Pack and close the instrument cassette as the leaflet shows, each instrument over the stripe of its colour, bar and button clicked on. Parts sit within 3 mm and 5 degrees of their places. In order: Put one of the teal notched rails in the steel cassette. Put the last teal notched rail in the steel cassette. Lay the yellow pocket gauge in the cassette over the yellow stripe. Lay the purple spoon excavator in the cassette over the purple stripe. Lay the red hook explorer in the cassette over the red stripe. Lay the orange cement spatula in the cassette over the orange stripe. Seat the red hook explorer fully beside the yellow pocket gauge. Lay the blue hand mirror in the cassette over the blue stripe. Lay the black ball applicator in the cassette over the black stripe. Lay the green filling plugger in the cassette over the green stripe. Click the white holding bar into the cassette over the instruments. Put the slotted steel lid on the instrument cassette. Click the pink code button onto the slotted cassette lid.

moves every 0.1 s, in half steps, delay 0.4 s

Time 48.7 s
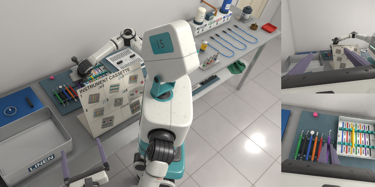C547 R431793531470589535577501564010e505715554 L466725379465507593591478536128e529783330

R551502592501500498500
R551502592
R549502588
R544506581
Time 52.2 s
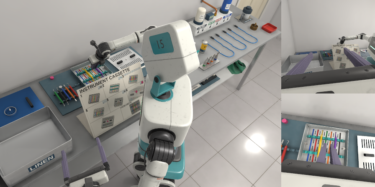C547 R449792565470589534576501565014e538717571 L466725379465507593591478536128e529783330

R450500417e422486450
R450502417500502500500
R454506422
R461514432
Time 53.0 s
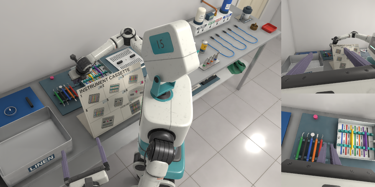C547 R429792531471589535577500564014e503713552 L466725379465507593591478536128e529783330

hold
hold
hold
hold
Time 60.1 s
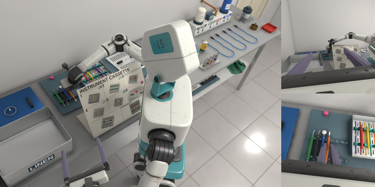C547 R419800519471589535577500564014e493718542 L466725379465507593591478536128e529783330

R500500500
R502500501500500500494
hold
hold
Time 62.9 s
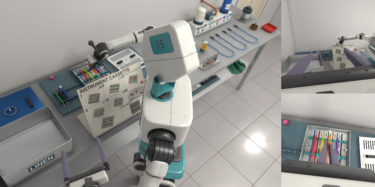C547 R449793569470589534576500565010e539719571 L466725379465507593591478535128e529783330

hold
R500510500
R498522499500498500500e494498498
R498528499e496496499
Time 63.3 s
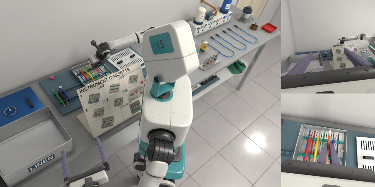C547 R451795572470589535576500565010e541720572 L466725379465507593591478536128e529783330

R500526500
R500522500
R500516500500500500504
hold
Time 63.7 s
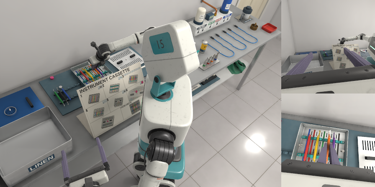C547 R451798572470589534575500566010e540719572 L466725379465507593591478536128e529783330

hold
hold
R500500500
hold
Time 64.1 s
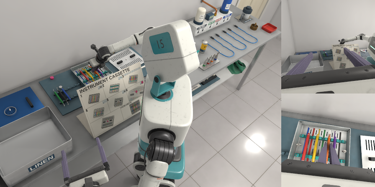C547 R451802572470589534575500566010e539720571 L466725379465507593591478536128e529783330

hold
R500472500
R497444498
R479444479
R459462458500500500509
R443480446
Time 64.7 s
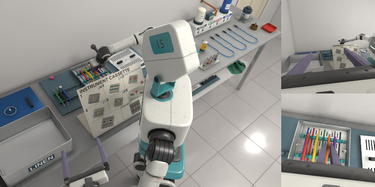C547 R451803572470589534575500566014e539720571 L466725379465507593591478536128e529783330

R440490444500502500500
R454494455e438486475
R470498470e461488482
R485498486
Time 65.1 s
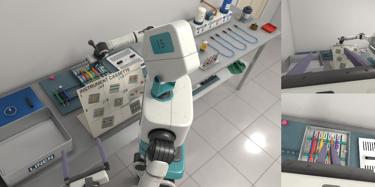C547 R446792567470589534575500566014e536717570 L466725379465507593591478536128e529783330

hold
R500500500
hold
hold
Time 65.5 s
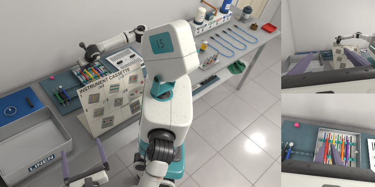C547 R436790558471589535576500565023e522714565 L466725379465507593591478536128e529782330

hold
R500510500
R500522500
R500530500500498500500
R500532500
R500528500
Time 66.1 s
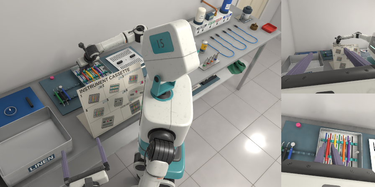C547 R436790557470589534576500565023e522714565 L466725379465507593591478536128e529782330

R500524500
R500518500
R500512500
R500506500
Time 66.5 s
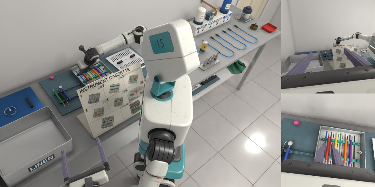C547 R436796557470589534575500566023e521716565 L466725379465507593591478536128e529782330

hold
hold
R500500500500500500485
hold
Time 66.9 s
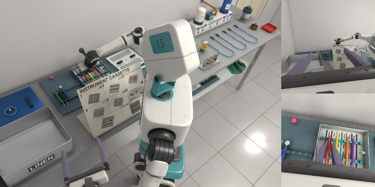C547 R435800557470589534575500566023e521718565 L466725379465507593591478536128e529782330

hold
hold
hold
hold
R500500500500500500497
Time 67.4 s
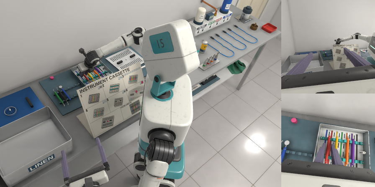C547 R435801557470589534575500566011e521718565 L466725379465507593591478536128e529782330

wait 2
R500492500
R502484501
R504478505
R506476509
R504482511
R504490511
hold
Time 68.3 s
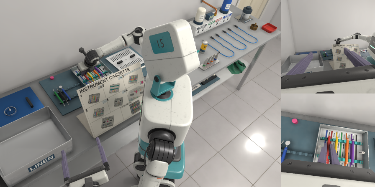C547 R436799557470589534575500566010e521717565 L466725379465507593591478536128e529782330

hold
R500500500
hold
R500502500
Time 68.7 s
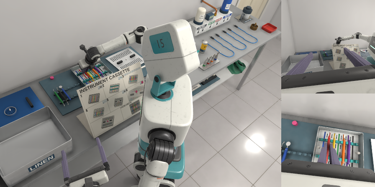C547 R437795559470589534575500566010e524717566 L466725379465507593591478536128e529782330

R500512500
R500522500
R500528500500502500500
R500526500
R500520500
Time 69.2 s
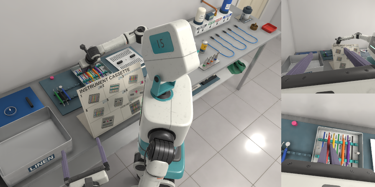C547 R437795560470589534575500566010e524717566 L466725379465507593591478536128e529782330

R500514500500500500504
R500508500
hold
hold
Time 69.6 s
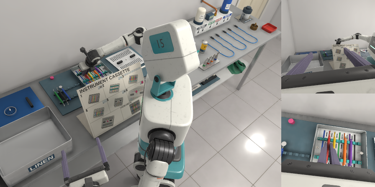C547 R437801560470589535576500565010e522718566 L466725379465507593591478536128e529782330

hold
hold
hold
R500470500e504486501
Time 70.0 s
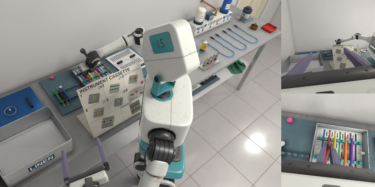C547 R437803559470589535576500565014e522719566 L466725379465507593591478536128e529782330

R498444496e503476500
R488448466495500496500
R477466437492500491500
R470484417490500490500
R468496407489500489500
R466500403487502490500
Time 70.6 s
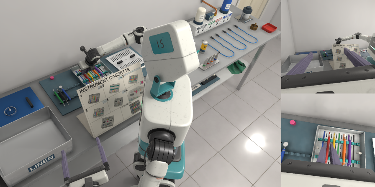C547 R437798560470589535576500565014e523716566 L466725379465507593591478536128e529783330

R466502403487502490500e434496447
R467502404487500490500e440492444
R467502404487500490500e444498442
R468508410489500491500
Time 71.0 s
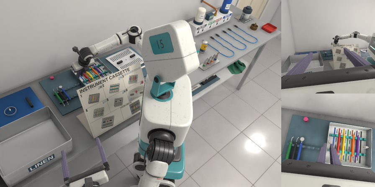C547 R432792545476593529576500565014e511714559 L466725379465507593591478536128e529783330

R472514421489500491500
R482520451
R491522478496500499500
R496514495
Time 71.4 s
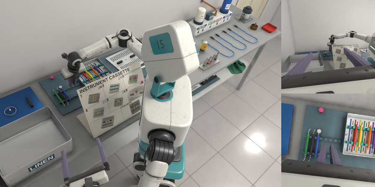C547 R423792521485597519577500564014e497713546 L466725379465507593591478536128e529783330

R500504500
hold
hold
R500512500
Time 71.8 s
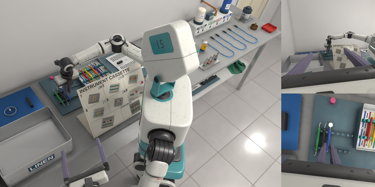C547 R419796509489598514577500564014e490716538 L466725379465507593591478536128e529783330

R500522500
R500528500
R500524500
R500520500
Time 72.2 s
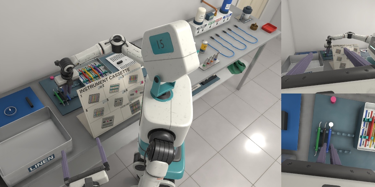C547 R419797509489598513577500564014e490716538 L466725379465507593591478536128e529783330

R500514500
R500508500
hold
hold
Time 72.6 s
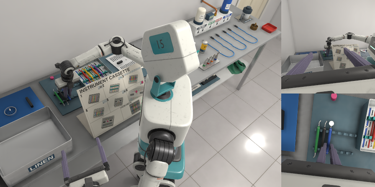C547 R419802509489599513577500564014e490719538 L466725379465507593591478536128e529783330

R500500500500500500494
hold
hold
hold
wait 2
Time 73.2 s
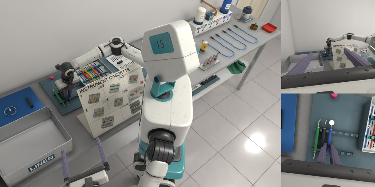C547 R419804509489598513577500564014e490720537 L466725379465507593591478536128e529783330

R502498501500500500497
hold
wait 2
R498472499
R502444504
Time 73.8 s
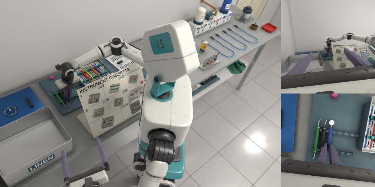C547 R419804509489598513577500564010e490720537 L466725379465507593591478536128e529783330

R513444530
R527460561
R535480582
R539494590500498500500
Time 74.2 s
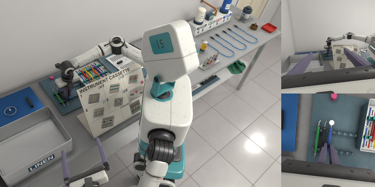C547 R419800509488598513577501564010e490719538 L466725379465507593591478536128e529783330

R541500594
R541500594
R541504592e557498544
R537506584
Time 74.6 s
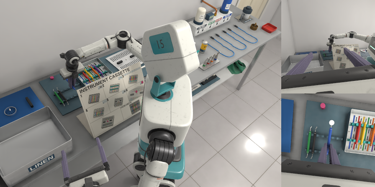C547 R424793521488598513577501564010e498715547 L466725379465507593591478535128e529783330

R525512557501498498500
R513516530
R504512511501500498500
hold
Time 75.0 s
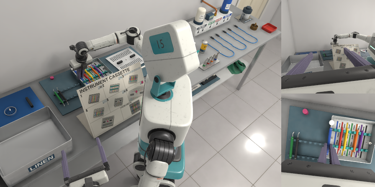C547 R434793544488598513576501565010e511715559 L466725379465507593591478535128e529783330

hold
hold
R500512500
R500524500
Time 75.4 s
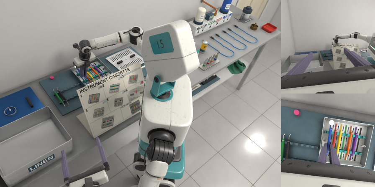C547 R437795550489598513575500566010e516716562 L466725379465507593591478536128e529783330

R500530500
R500528500
R500522500
R497514500499500502504
R500508500
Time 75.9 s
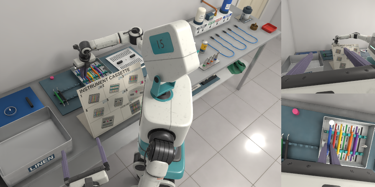C547 R437798550489598513576500565010e515717562 L466725379465507593591478536128e529783330

hold
hold
hold
hold
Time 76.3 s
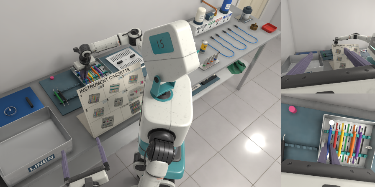C547 R437803550488598513576500565010e515719562 L466725379465507593591478536128e529783330

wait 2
R500470500
R496444495
R485448471
R473468444501502498500
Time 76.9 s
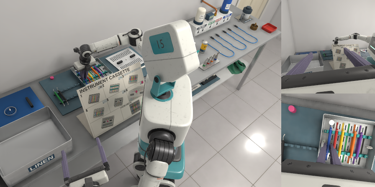C547 R437803550488598513576500565014e515719562 L466725379465507593591478536128e529783330

R461484425
R458494417e444486455
R459500416
R456500416
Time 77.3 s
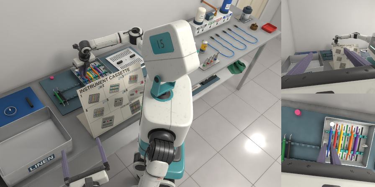C547 R436795547488598513576501565014e514716561 L466725379465507593591478536128e529783330

R457502414
R459500416499502502500
R461506420
R465514430
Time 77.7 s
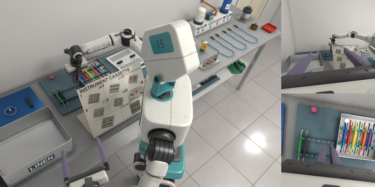C547 R427793530489598514576500565014e502714551 L466725379465507593591478536128e529783330

R477520457
R489522481
hold
R500504500
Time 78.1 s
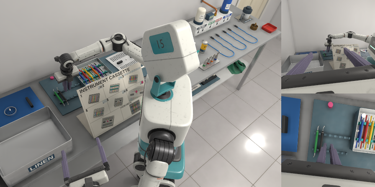C547 R419793513489599513577500564014e490715538 L466725379465507593591478536128e529783330

hold
hold
R499510502
R499520502
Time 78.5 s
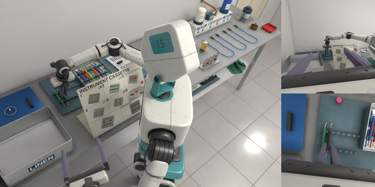C547 R414797505489598513577500564014e487718532 L466725379465507593591478536128e529783330

R500526500
R500524500
R500520500
R498514499
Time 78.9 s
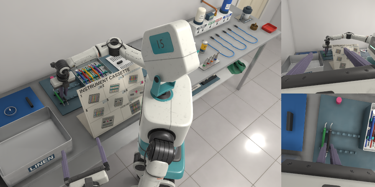C547 R414797505488598513577500564014e487718532 L466725379465507593591478536128e529783330

hold
R500502500
R502500501500500500494
hold
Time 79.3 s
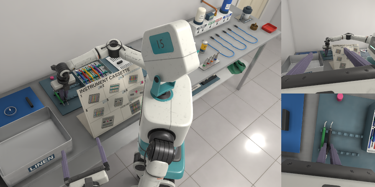C547 R414803505489598513577500564014e487721532 L466725379465507593591478536128e529783330

hold
hold
hold
hold
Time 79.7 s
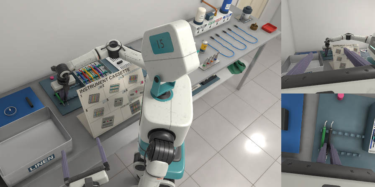C547 R414804505489598513577500564014e486721532 L466725379465507593591478536128e529783330

R500470500500500500497
R503444502
R519444525
R537462551
R551482569
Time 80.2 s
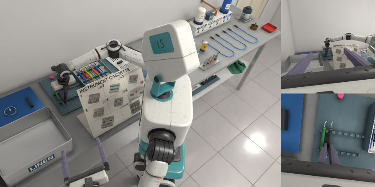C547 R414804505489598513577500564010e486721532 L466725379465507593591478536128e529783330

R557496577501500498500
R558500579e559492565
R558500579e562494560
R559500578e569498558
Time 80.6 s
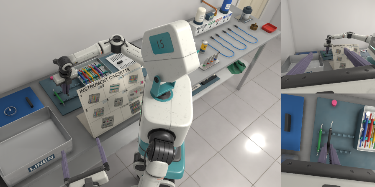C547 R418793511488598513577501564010e491715539 L466725379465507593591478536128e529783330

R560502579e574502554
R559500581e572502547
R559500581500498497500
R558500579
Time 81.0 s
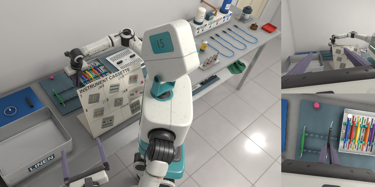C547 R431793528488598514577500564010e504714554 L466725379465507593591478535128e529783330

R558500579
R558500579500500500500
R559500578
R556504575
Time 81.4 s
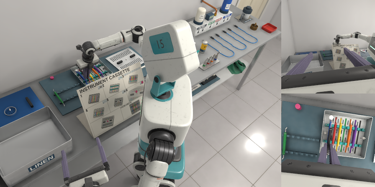C547 R443793544488598513577500564010e521715565 L466725379465507593591478535128e529783330

R551508569
R535514547
R517516523
R507510508
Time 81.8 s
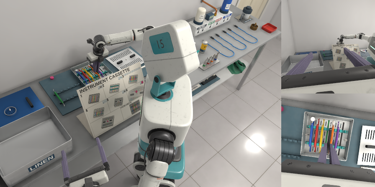C547 R457793563488598513576500565010e538718571 L466725379465507593591478535128e529783330

hold
R500500500
hold
R500502500
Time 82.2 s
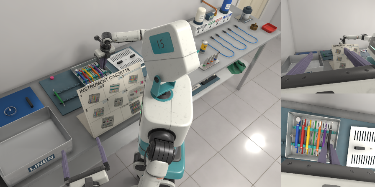C547 R465795574489599513576500565010e547720573 L466725379465507593591478536128e529783330

R500512500
R500522500502498501500
R500526500
R500526500
R498520499
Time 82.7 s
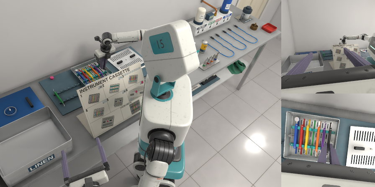C547 R466796574489598513576500565010e547720573 L466725379465507593591478536128e529783330

R498514499500500500504
R500508500
hold
hold
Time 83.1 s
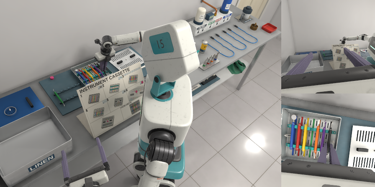C547 R466802574488598514575500566010e547721573 L466725379465507593591478536128e529783330

hold
hold
hold
hold
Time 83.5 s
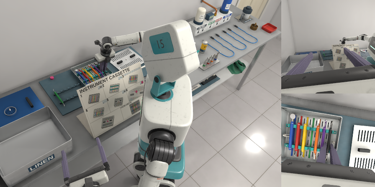C547 R465803574488598514575500566014e546721573 L466725379465507593591478536128e529783330

R500470500
R495444496
R473448472500500503500
R453468446505500504511
R438484430506502505500e433480486
R432494425506502505500e423480482
R430498424506500505500e417480474
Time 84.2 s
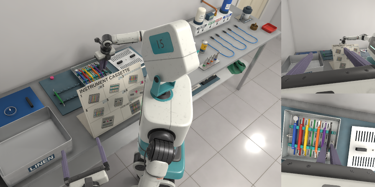C547 R465797574488598514575500566014e547721573 L466725379465507593591478536128e529783330

R430500421506500505500e416486468
R428498423505500506500e420488464
R431500422505500506500
R430498424508502506500
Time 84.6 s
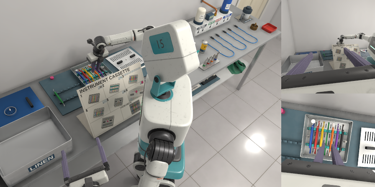C547 R452792560485597518576500565025e534717570 L466725379465507593591478536128e529783330

R430498424508502506500
R430500421505500506500
R430498421505500506500
R431498422507500508500
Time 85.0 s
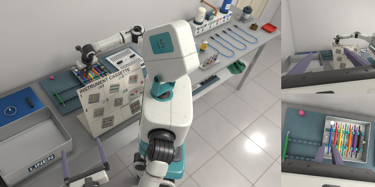C547 R437792543481596522576500565025e515714562 L466725379465507593591478536128e529783330

R430500424507500508500
R435506427505500506500
R441510435505500506500
R462518458
